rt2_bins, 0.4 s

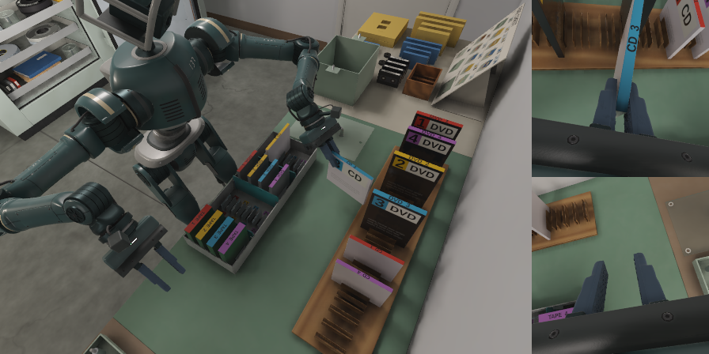R 482 -418 293, 71 0 -71, 0 -100 0, 31. L 587 104 186, 70 -16 -70, -22 -98 0, 10. Base. Camera 795 -466 892, -39 47 -79, 82 57 -7

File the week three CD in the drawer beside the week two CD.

0 128 128 128 128 128 128 183 97 142 137 128 128 73 255 128 128 128
